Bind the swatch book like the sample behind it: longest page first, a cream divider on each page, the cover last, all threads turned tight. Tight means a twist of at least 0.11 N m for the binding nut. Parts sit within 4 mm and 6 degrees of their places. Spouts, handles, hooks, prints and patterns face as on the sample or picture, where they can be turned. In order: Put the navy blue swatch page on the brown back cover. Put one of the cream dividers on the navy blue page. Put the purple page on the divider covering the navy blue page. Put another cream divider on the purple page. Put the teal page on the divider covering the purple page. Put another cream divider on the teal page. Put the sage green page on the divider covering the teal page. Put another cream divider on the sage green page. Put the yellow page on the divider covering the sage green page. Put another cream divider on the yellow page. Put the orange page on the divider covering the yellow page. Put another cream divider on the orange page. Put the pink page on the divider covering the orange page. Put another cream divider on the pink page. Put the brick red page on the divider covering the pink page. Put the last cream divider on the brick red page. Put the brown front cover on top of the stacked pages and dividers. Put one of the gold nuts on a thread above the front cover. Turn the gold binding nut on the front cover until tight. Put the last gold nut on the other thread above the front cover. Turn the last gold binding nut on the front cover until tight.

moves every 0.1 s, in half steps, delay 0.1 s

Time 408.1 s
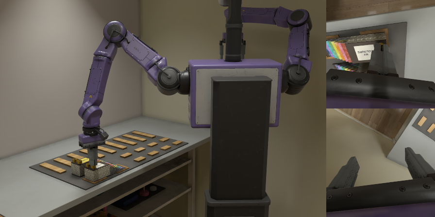C514 R587558733500600501400500500094e647512676 L429651623500600500412500453003e454521652

L499502498500644500500
L499504498500644500500
L499502498500636500500
L499502498500626500500
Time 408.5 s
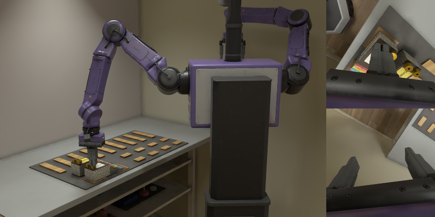C514 R586558733500600501400500500094e647512676 L429651623500600500404500528003e453520649

L497498499500598500500
L497494499500562500500
L500492500500502500500
L500492500500440500500
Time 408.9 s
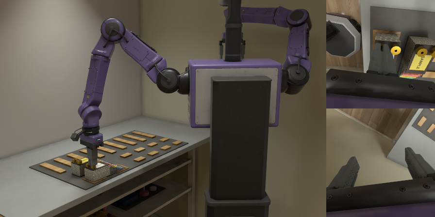C514 R586558733500600501400500500094e647512676 L428650623500600500430500571003e453517640

L503496501500390500500
L501498502500364500500e504514556
L501500502500354500500e503524578
L499500498500352500500
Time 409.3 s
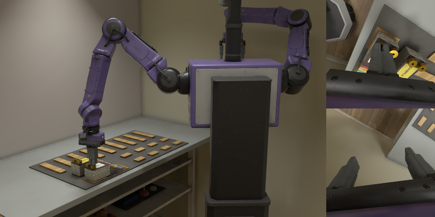C514 R586558733500600501400500500094e647512676 L429650623500600500406500535003e454517643

L498500501500352500500e503524563
L498500501500352500500
L500500500500352500500
L500500500500352500500
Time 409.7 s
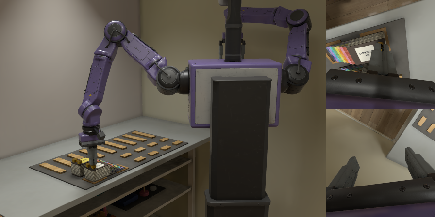C514 R586558733500600501400500500094e647512676 L429650623500600500410500457003e454521653

L502500499500352500500e504514527
L500500500500352500500
L500500500500352500500
L500500500500352500500
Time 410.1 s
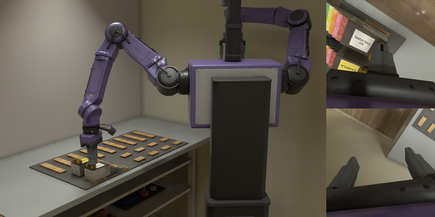C514 R586558733500600501400500500094e647512676 L429650623500600500477500403003e455523658

L500500500500352500500
L500500500500350500500
L500500500500350500500e500510515
L502500499500350500500
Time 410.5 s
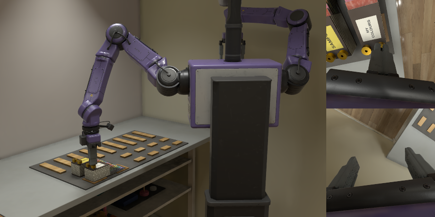C514 R586558733500600501400500500094e647512676 L429650623500600500554500416003e455524660

L500500500501352502500
L500500500501352502500
L500500500500352500500e501508511
L500500500500350500500
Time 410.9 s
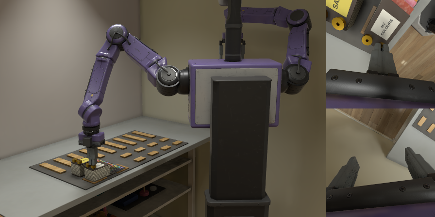C514 R586558733500600501400500500094e647512676 L429650623500600500598500480003e455525662

L500500500500350500500
L500500500500352500500
L500500500500352500500e502506508
L502500499500352500500
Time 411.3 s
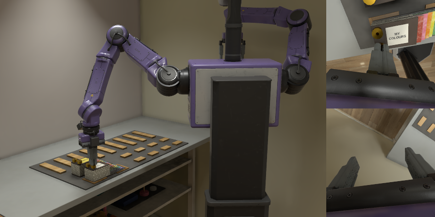C514 R586558733500600501400500500094e647512676 L428650623500600500587500548003e456526663

L500500500500350500500
L500500500500350500500
L500500500500350500500
L500500500500352500500e501504506
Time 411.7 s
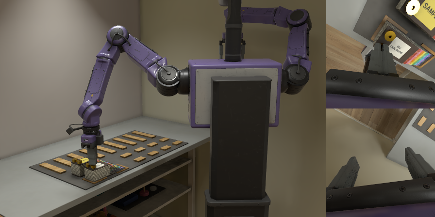C514 R586558733500600501400500500094e647512676 L429650623500600500516500599003e456527664

L500500500500380500500
L500500500500422500500
hold
hold
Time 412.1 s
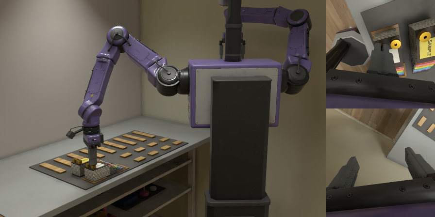C514 R586558733500600501400500500094e647512676 L428650623500600500457500590003e456527664

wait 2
L502500499
L502504499
L502506499500508500500
L500508500500544500500
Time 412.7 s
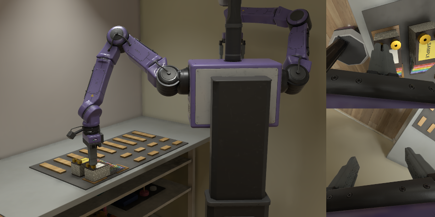C514 R586558733500600501400500500094e647512676 L429650623500600500454500589003e456527664

L500506500500588500500
L500504500500624500500e497504499
L500504500500640500500
L500504500500648500500
